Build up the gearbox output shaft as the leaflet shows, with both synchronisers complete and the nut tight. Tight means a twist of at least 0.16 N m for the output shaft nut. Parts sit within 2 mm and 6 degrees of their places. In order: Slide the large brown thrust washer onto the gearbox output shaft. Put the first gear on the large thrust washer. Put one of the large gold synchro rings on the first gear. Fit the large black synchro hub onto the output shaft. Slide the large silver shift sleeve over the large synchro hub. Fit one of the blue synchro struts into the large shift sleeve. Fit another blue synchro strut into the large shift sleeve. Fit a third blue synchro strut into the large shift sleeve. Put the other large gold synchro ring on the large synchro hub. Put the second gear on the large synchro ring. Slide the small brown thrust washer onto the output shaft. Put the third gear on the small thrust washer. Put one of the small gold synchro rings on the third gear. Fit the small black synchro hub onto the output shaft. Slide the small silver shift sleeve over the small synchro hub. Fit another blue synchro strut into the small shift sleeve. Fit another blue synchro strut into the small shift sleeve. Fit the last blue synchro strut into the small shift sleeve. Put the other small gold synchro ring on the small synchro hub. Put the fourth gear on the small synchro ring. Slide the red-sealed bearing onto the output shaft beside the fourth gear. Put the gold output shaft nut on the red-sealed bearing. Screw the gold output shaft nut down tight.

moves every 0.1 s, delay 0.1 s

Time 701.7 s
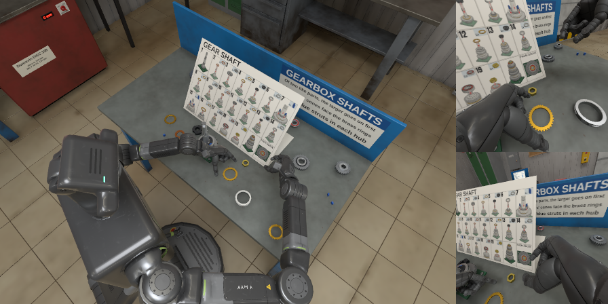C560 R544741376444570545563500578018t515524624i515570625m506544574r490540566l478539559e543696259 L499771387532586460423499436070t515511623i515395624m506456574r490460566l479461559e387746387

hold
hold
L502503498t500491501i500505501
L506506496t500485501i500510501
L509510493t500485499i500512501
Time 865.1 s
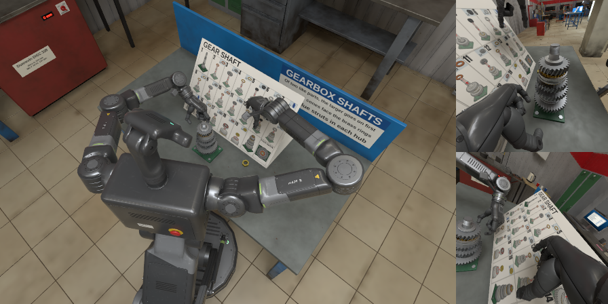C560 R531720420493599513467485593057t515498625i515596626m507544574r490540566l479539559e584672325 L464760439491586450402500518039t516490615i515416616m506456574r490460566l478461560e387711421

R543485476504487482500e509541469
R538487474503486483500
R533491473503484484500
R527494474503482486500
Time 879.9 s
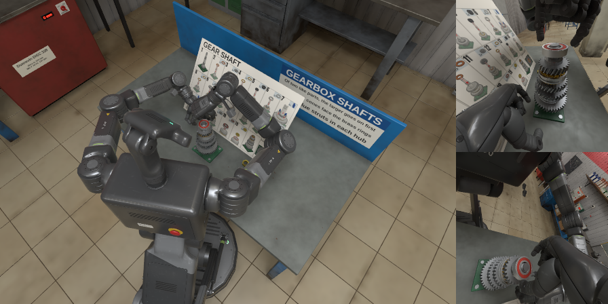C560 R475725417494598516406500467037t516511624i515582625m506544574r490541566l479539560e552720386 L464760439491586450402500518039t516490615i515416616m506456574r490460566l478461560e386711421

Rt500503500i500497500
Rt500509500i500491500
Rt500512500i500488500
Rt500511500i500489500
Rt500501500i500498500
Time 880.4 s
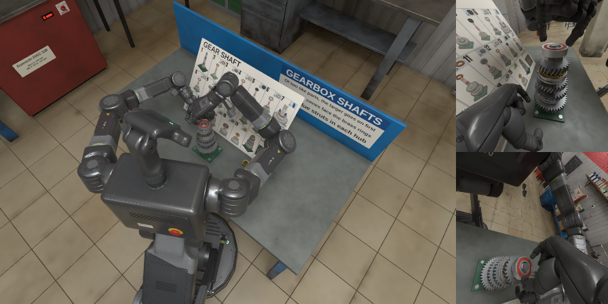C560 R475725418494598517406500467020t516522624i515571625m506544574r490541566l479539560e552720386 L464760439491586450402500518039t516490615i515416616m506456574r490460566l478461560e386711421

Rt500507498i501492498m500500498r500500499l500500498
Rt499502500i499498500m500500501r500499500l500501500
Rt499503500m500500501l500500501
Rt500503500i500498500m500500501l500500501
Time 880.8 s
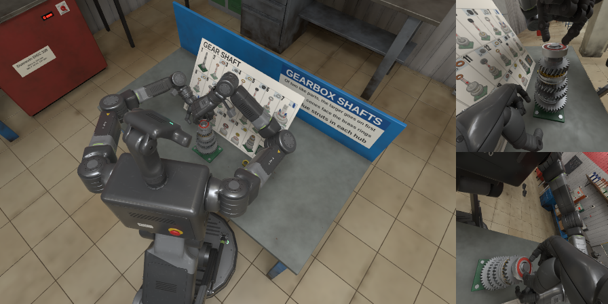C560 R475725418494598517406500467015t515525624i515568625m506544574r490540566l479539559e552720386 L464760439491586450402500518039t516490615i515416616m506456574r490460566l478461560e386711421

Rt501512497i502487497m500500497r500501498l500500498
Rt500501500i500498500m499500500r500501500l500500499
Rt499496501i499504501m500500501r500500501l500500501
Rl500500501
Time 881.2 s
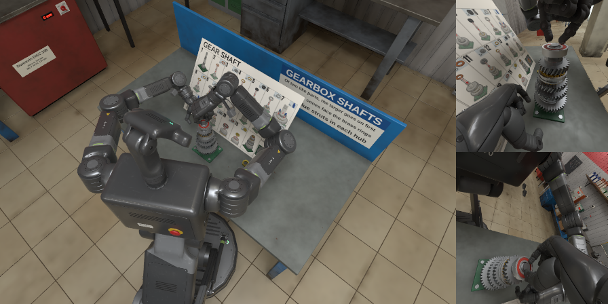C560 R475725418494598517406500467009t515529623i516564625m506543574r490540566l478539559e552720386 L464760439491586450402500518039t516490615i515416616m506456574r490460566l478461560e386711421

Rt500497501
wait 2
R499502499
R499506499
R499508499
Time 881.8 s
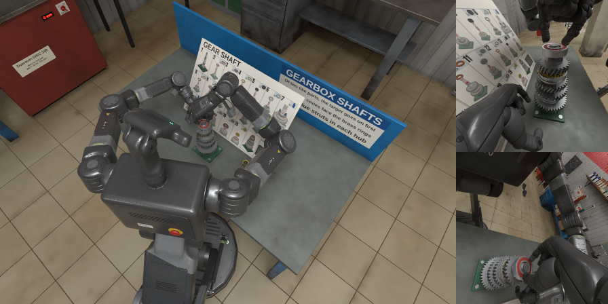C560 R475726418494598517406500467014t515526624i515567625m507544574r490540566l478539559e552721385 L464760439491586450402500518039t516490615i515416616m506456574r490460566l478461560e386711421

R500508499
R500510499
R500512500i500502501
R500512500
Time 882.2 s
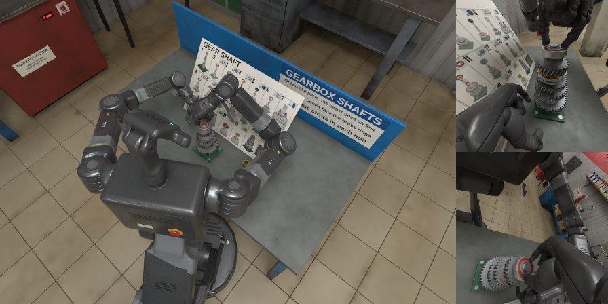C560 R475728417494598517406500467014t514526624i515566625m507544574r490540566l478539559e552722385 L464760439491586450402500518039t516490615i515416616m506456574r490460566l478461560e387711421

R501511499
R500511499
R500512499t502500500i500502500
R500514499
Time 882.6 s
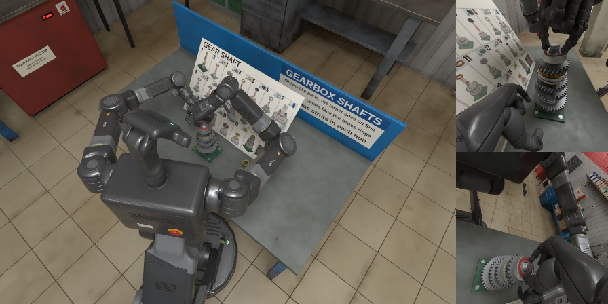C560 R475729417494598517406500467014t514526624i515567625m507544574r490540566l478539559e552723384 L464760439491586450402500518039t516490615i515416616m506456574r490460566l478461560e387711421

R501515499
R500516499t503501501i500503501
Ri500501501m500500499r500500499
Rt502501500l501500499
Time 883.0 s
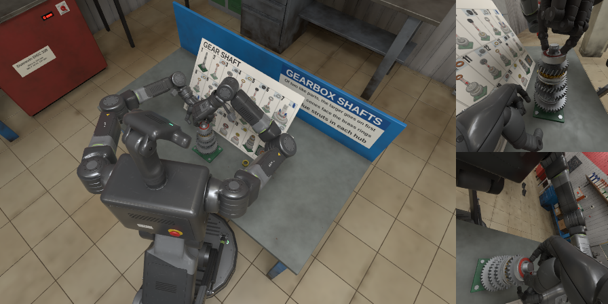C560 R475730417493598518406500467015t513526624i515567625m507544574r490540566l478539559e552723384 L464760438491586450402500518039t516490615i515416616m506456574r490460566l478461560e387711421

Ri500500501m500500498
R501516500t503502500r500500499
R501514500i500501500
R501509500t503502500i500502500
R501502500t503499500i500504500m500500501r500500501l500500501
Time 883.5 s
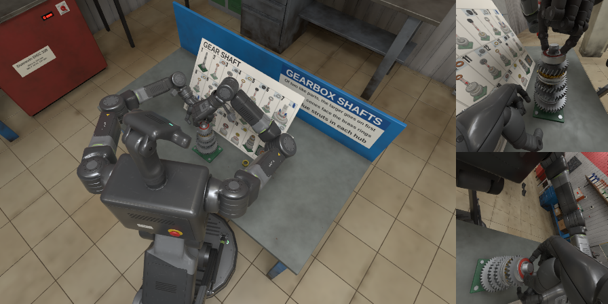C560 R475730417493598518406500467015t512525624i515566625m507544572r490540565l479539559e552723384 L464760438491586450402500518039t516490615i515416616m506456574r490460566l478461560e387712421

R501493500t503493501i500509501m500500502
R501484499t502491501i500510501
R505477496500501500500
R511478494499503499500t500499500i500501500
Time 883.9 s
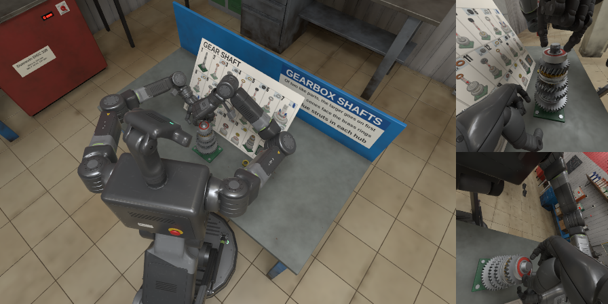C560 R475726418494598516406500467026t515519625i515575625m507544574r490540566l479539559e552720386 L464760439491586450402500518039t516490615i515416616m506456574r490460566l478461560e386711421

R523488491498506499500
R532502489497508499500t500501500i500499500
R536519488497510500500
R536532488497512499500
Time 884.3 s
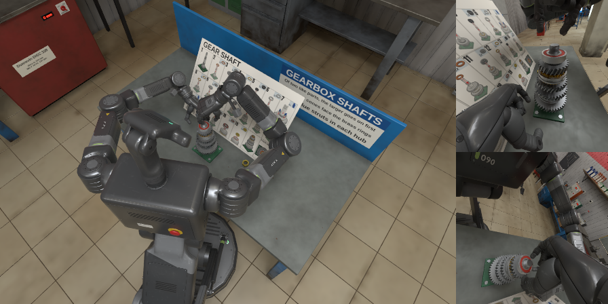C560 R485723414497599514403500475026t515519625i515575625m507544574r490540566l479539559e561721378 L464760439491586450402500518039t516490615i515416616m506456574r490460566l478461560e386711421

R537542488496513499500
R538547487495514499500
R540549487495514500500
R540549487496514500500
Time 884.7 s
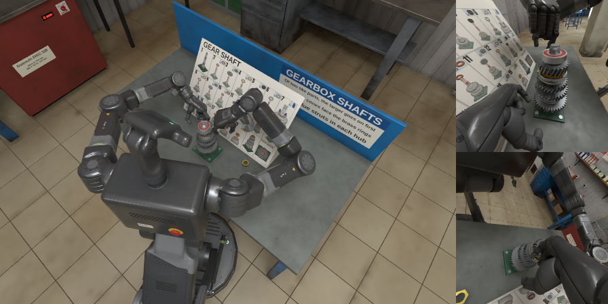C560 R501741410500600508400500494026t515518625i515575625m507544574r490540566l479539559e573728358 L464760439491586450402500518039t516490615i515416616m506456574r490460566l478461560e386711421

R539548487496514500500
R537545488496514500500
R532539489496512500500
R527533491497510500500e509491469
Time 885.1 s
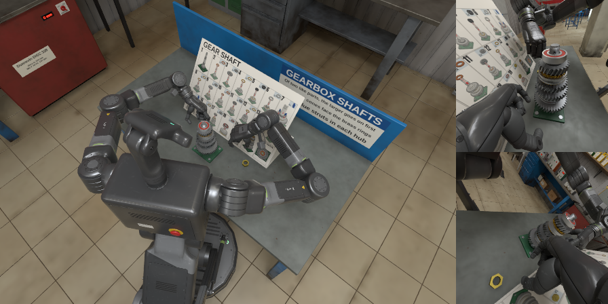C560 R517760405500600503401500513026t515518625i515575625m507544574r490540566l479539559e580728338 L464760439491586450402500518039t516490615i515416616m506456574r490460566l478461560e386711421

R519524494498507500500
R513516496499505500500
R505507497
hold
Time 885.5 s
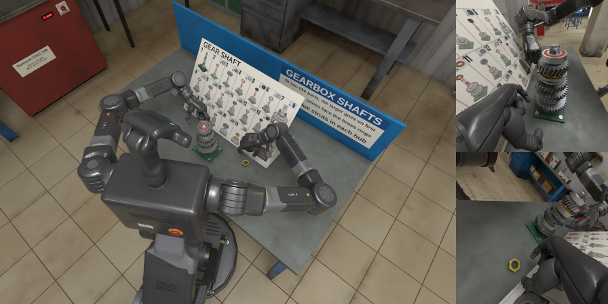C560 R525769403500600500402500522026t515518625i515575625m507544574r490540566l479539559e582725331 L464760439491586450402500518039t516490615i515416616m506456574r490460566l478461560e387711421

R499498499500500499500
hold
hold
R496504496
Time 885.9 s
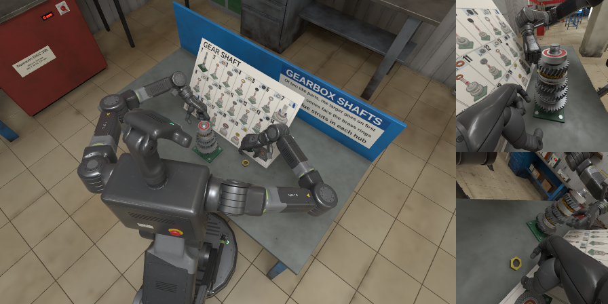C560 R525769402500600500403500522026t515518625i515575625m507544574r490540566l479539559e582725331 L464760439491586450402500518039t516490615i515416616m506456574r490460566l478461560e387711421

R493509492
R491515489
R491518489
R494518492
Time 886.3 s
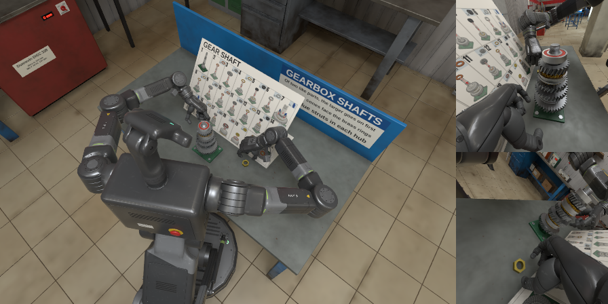C560 R523774400500600500403501522026t515518625i515575625m507544574r490540566l479539559e582726329 L464760439491586450402500518039t516490615i515416616m506456574r490460566l478461560e387711421

R496514496
R498509499
R499506499
hold
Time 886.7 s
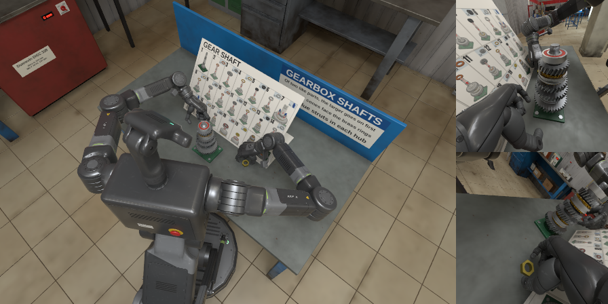C560 R521780398500600500403500522026t515518625i515575625m507544574r490540566l479539559e581728328 L464760439491586450402500518039t516490615i515416616m506456574r490460566l478461560e387711421

hold
R499499500
Rt500507500i500494500
Rt500512500i500489500
R499499499t500509500
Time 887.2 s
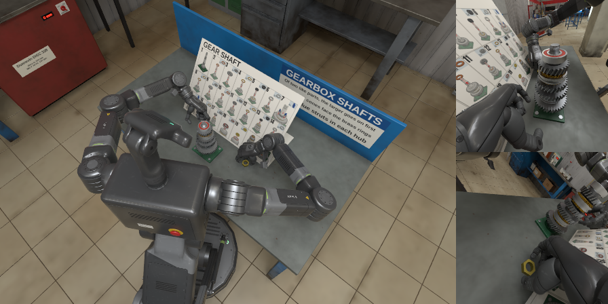C560 R522780398500600500403500522021t515522625i515572626m507544574r490540566l479539559e581728328 L464760439491586450402500518039t516490615i515416616m506456574r490460566l478461560e387711421

Rt501506499i501495499m500500499r500500499
Rt501509497i501492497m500500497r500500497l500500498
Rt501512497i502489497
Rm500500497r500500497l501500497
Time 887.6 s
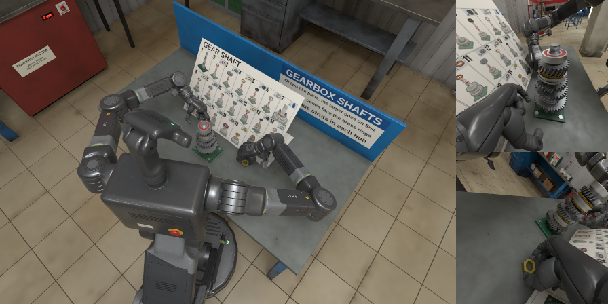C560 R522780398500600500403500522013t515527624i515568625m507544572r490540564l479539558e581728328 L464760439491586450402500518039t516490615i515416616m506456574r490460566l478461560e387711421

Rm500500497r500500497
Rt501511497i501489497m500500497r500500497l501501498
Rm500500497r500500497l500500498
hold
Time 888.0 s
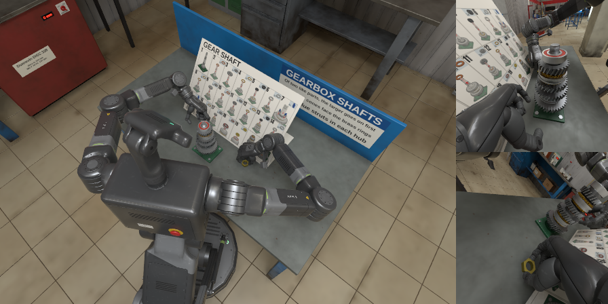C560 R522780398500600500403500522013t515527624i515567625m507544568r490540560l479540555e581728328 L464760439491586450402500518039t516490615i515416616m506456574r490460566l478461560e387711421

Rm500500497r500501497l500500498
R499496499
R499493499m500500497l500501498
R499489500
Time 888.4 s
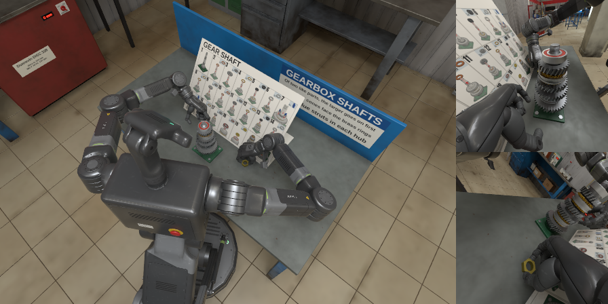C560 R522779398500600500403500522013t515527624i515567625m507544565r490541558l479540553e581727328 L464760439491586450402500518039t516490615i515416616m506456574r490460566l478461560e387711421

R497485500500499500500m500501498r500501499l500501498
R493477502500496500500
R487469505500493500500
R479461509500488500500r499501499l500501499
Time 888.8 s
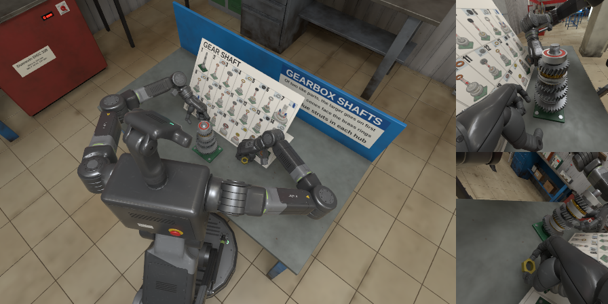C560 R519771399500600500402500518014t515527624i515567625m507545563r490541557l478541551e581727332 L464760439491586450402500518039t516490615i515416616m506456574r490460566l478461560e387711421

R472456511500483500500
R468452513500480500500
R467449514500480500500
R467448514500480500500
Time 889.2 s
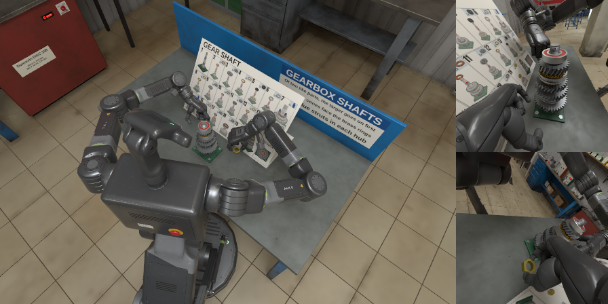C560 R508753404500600500400500492014t515527624i515567625m507545563r490542556l478542550e574730352 L464760439491586450402500518039t516490615i515416616m506456574r490460566l478461560e387711421

R466448514500479500500
R466448514500479500500e469480561
R466449514500480500500e471466555
R468451513500481500500e474456547
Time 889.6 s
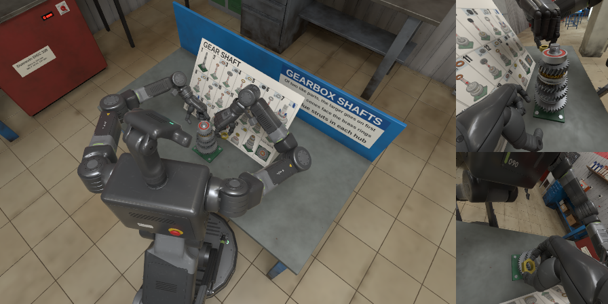C560 R494732410500600500407500464014t515527624i515567625m507545563r490542556l478542550e562722376 L464760439491586450402500518039t516490615i515416616m506456574r490460566l478461560e386711421

R469455512500482500500e474455540
R469466512500483500500e473460534
R468479513500485500500e470470529
R472495512500488500500e473485521
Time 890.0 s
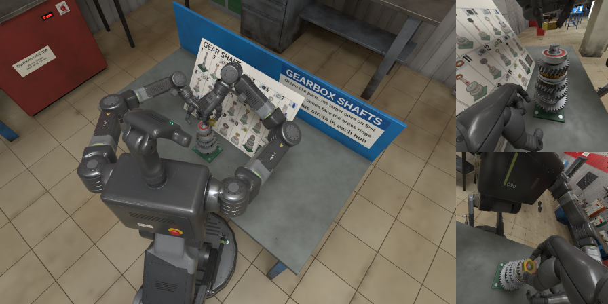C560 R482718415501600500418500443014t515527624i515567625m507545563r490542556l478542550e551706390 L464760439491586450402500518039t516490615i515416616m506456574r490460566l478461560e386711421

R477507509500491500500e479494514
R486514505e491499506
R494513501
R500508499e503501498
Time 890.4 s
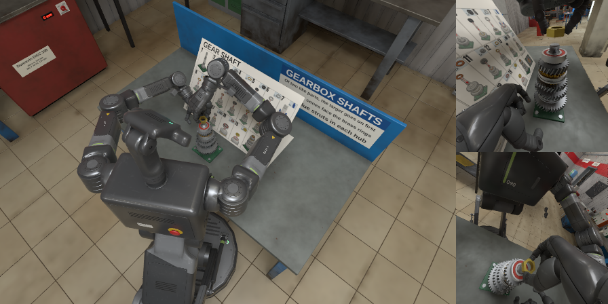C560 R475723418501600499423500436014t515527624i515567625m507545563r490542556l478542550e546705393 L464760439491586450402500518039t516490615i515416616m506456574r490460566l478461560e386711421

R501503499e503498498
Re501498499
hold
hold
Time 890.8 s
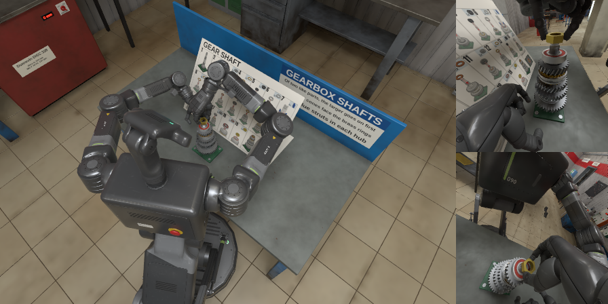C560 R475724418500600500423500437014t515527624i515567625m507545563r490542556l478542550e547704393 L464760439491586450402500518039t516490615i515416616m506456574r490460566l478461560e386711421

R500503498
R500506498
R500507498
R500506499
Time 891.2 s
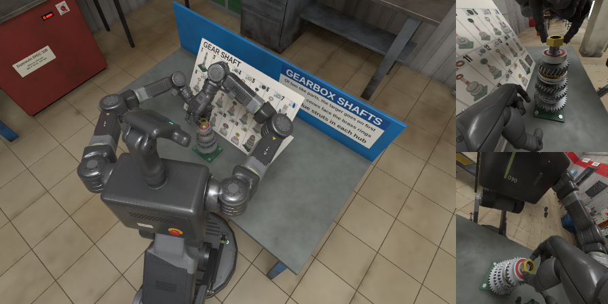C560 R475726418501600500423500437014t515527624i515567625m507545563r490542556l478542550e547706392 L464760439491586450402500518039t516490615i515416616m506456574r490460566l478461560e386711421

R499505499
R499504499500503500500
R499502498501519500500
R500500499501537500500
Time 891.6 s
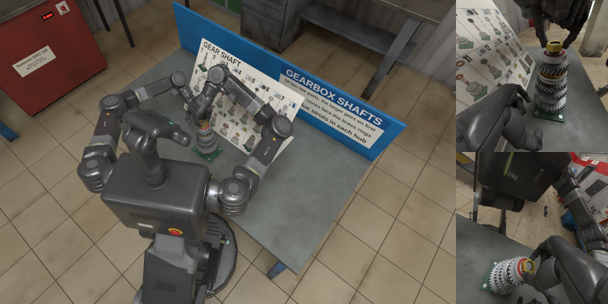C560 R475728418501600500417501444014t515527624i515567625m507545563r490542556l478542550e549707391 L464760439491586450402500518039t516490615i515416616m506456574r490460566l478461560e386711421

R500499499500548500500
R500499499500547501500t501509498i501492498r500501500e529498477
R500499499500531501500t500503500i500497500
Rt500499500i500501500r500499500
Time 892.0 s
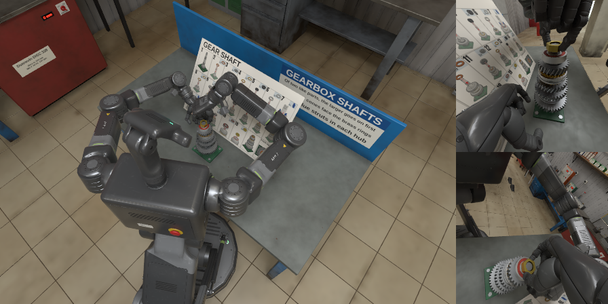C560 R475728418500600500400500499015t514527624i515568625m507545563r490543556l478542550e560707383 L464760439491586450402500518039t516490615i515416616m506456574r490460566l478461560e386711421

R499500499500502500500t501498500i500501500r500499500
Rt501498500i500502500
Rt501498500i500502500
hold
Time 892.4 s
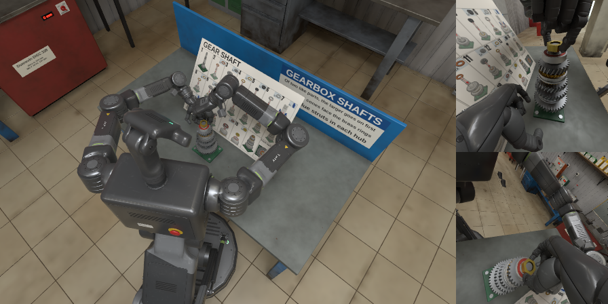C560 R475728418500600500400500500019t515523625i515570625m507545563r490542556l478542550e560707383 L464760439491586450402500518039t516490615i515416616m506456574r490460566l478461560e386711421

Rt500497500m500500501r500500501l500500501
Rt500498500i500501500m500499505r500500503l501498503
Rm500498507r500499503l501498505
Ri500501500m500499507r500499507l501497504
Rm499500506r500499505l500499505
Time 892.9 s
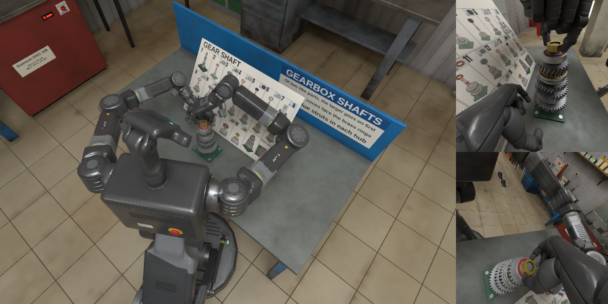C560 R475728418500600500400500500020t515522624i515571625m507543570r490541560l479539555e560707383 L464760439491586450402500518039t516490615i515416616m506456574r490460566l478461560e386711421

hold
Rr500500502l500501503
R499498503m500500501r500500502l501500502
R499498508r500500502
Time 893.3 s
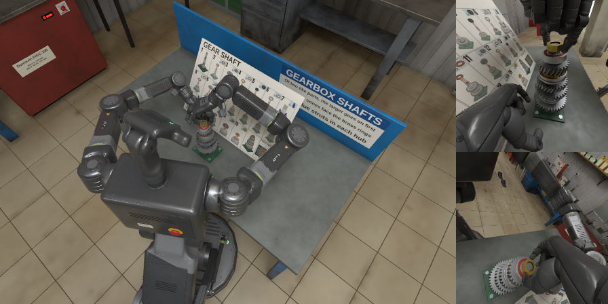C560 R475728418500600500400500500021t515522624i515572625m506543574r490540565l478539559e560707383 L464760439491586450402500518039t516490615i515416616m506456574r490460566l478461560e386711421

R500498512
R500498512
R495498506
R488498496
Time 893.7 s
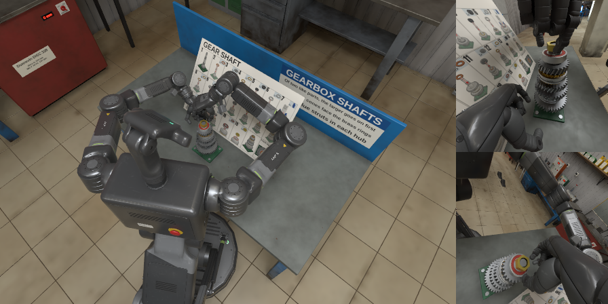C560 R475728423500600500400500500021t515522624i515572625m506543574r490540566l479539560e558706385 L464760439491586450402500518039t516490615i515416616m506456574r490460566l478461560e386711421

R486498486
R491499477e504497497
R500499474
R508499476t507508500
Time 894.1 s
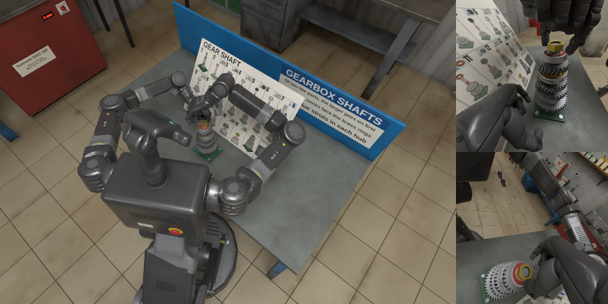C560 R472727416501600500400501500029t510514625i515572625m506543574r490540566l479539560e559706384 L464760439491586450402500518039t516490615i515416616m506456574r490460566l478461560e386711421

R514499487t507510499
R518499500
R516500513t500501500
R509500522t499499500
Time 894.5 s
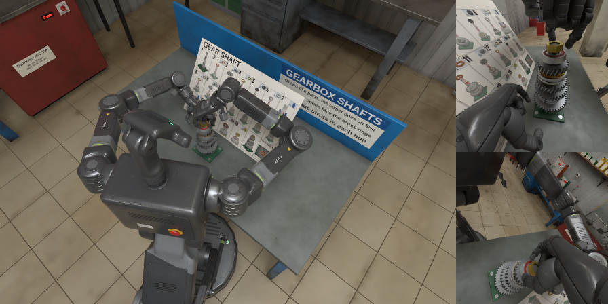C560 R478727415500600500400500500020t517523624i516574626m506543574r490540566l479539560e563706380 L464760439491586450402500518039t516490615i515416616m506456574r490460566l478461560e386711421

R499500524
R491500522t499499500i499492499
R485500510i499492499
R481499497
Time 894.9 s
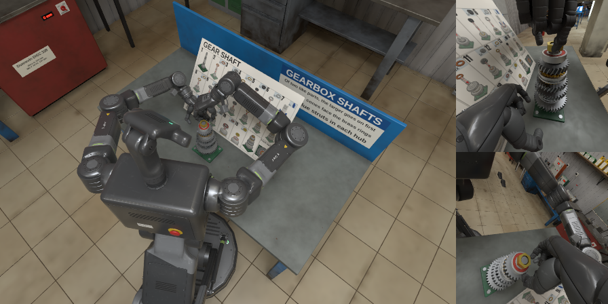C560 R475728423500600499400500500021t515522624i515572625m506543574r490540566l479539560e558706384 L464760439491586450402500518039t516490615i515416616m506456574r490460566l478461560e387711421

R483498485i500499500
R490498477i501501500
R500499474i500501500
R509499476t508507500
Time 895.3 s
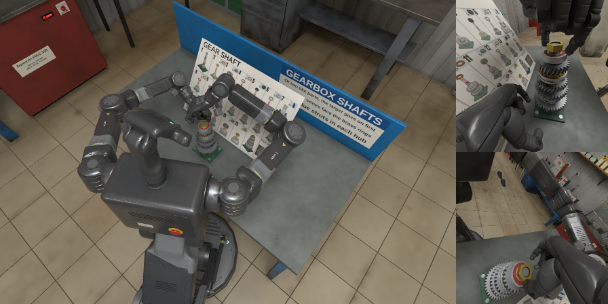C560 R472728416501600500400501500028t510514624i515572625m506543574r490540566l479539560e559707384 L464760439491586450402500518039t516490615i515416616m506456574r490460566l478461560e386711421

R514499486t508510500e515499486
R518499500t503506500
R515500513t499501500
R509500522t498499500
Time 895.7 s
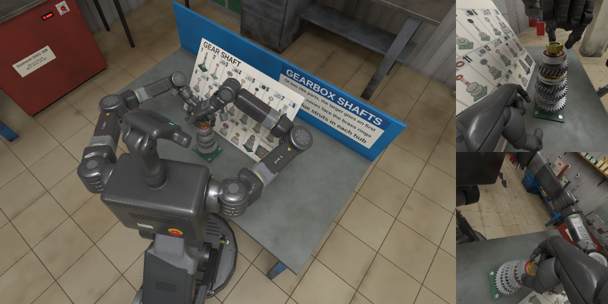C560 R478727414500600500400500500020t517523624i515574625m506543574r490540566l479539560e563706380 L464760439491586450402500518039t516490615i515416616m506456574r490460566l478461560e386711421

R499500525i500497500
R491500522i500492500
R484499511t500499500i500491500
R481498497i500497500
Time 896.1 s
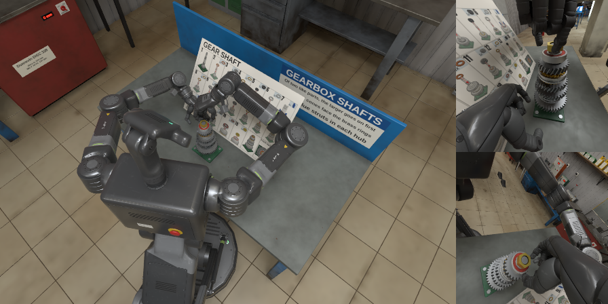C560 R475728423500600499400500500020t515522624i515572626m506543574r490540566l479539560e558706384 L464760439491586450402500518039t516490615i515416616m506456574r490460566l478461560e387711421

R484498485
R490499476i500501500
R500499474
R508499476t507507500
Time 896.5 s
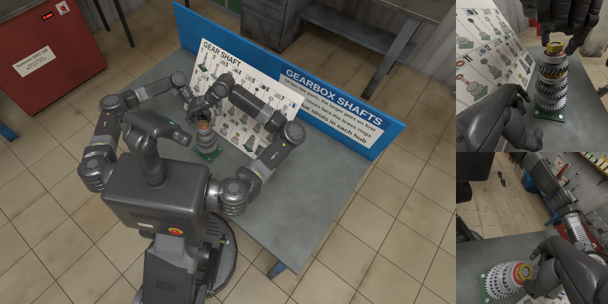C560 R472728416501600500400501500029t510514625i515571626m506543574r490540566l479539560e559706384 L464760439491586450402500518039t516490615i515416616m506456574r490460566l478461560e386711421

R515499487t507510500
R518500500
R516500513t500501500e505498495
R509500522
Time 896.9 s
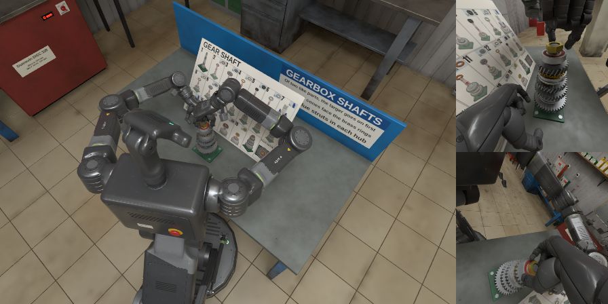C560 R478728415500600500400500500021t517523625i516574626m506543574r490540566l479539560e563707380 L464760439491586450402500518039t516490615i515416616m506456574r490460566l478461560e386711421

R499499524t498499500
R491500522t499499500i499491499
R488499514i499491499
Ri500496499
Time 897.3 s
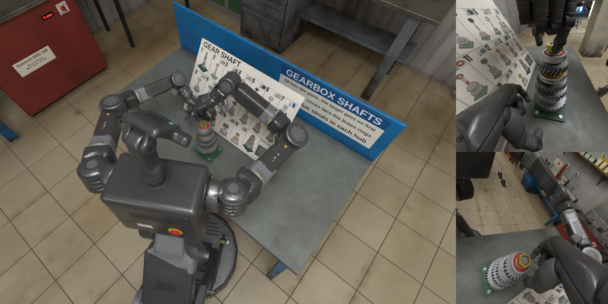C560 R476728423500600499400500500020t515522625i515571625m506543574r490540566l479539560e558706384 L464760439491586450402500518039t516490615i515416616m506456574r490460566l478461560e387711421

Ri500500499
Ri500501500
hold
R498500499
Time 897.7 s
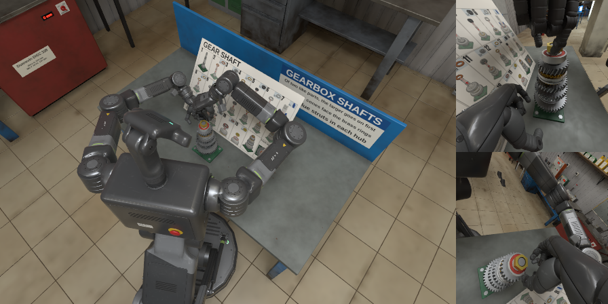C560 R475728423500600500400500500021t515522625i515572625m506543574r490540566l479539560e558706385 L464760439491586450402500518039t516490615i515416616m506456574r490460566l478461560e386711421

R492500495
R485499488
R487499480
R495499475
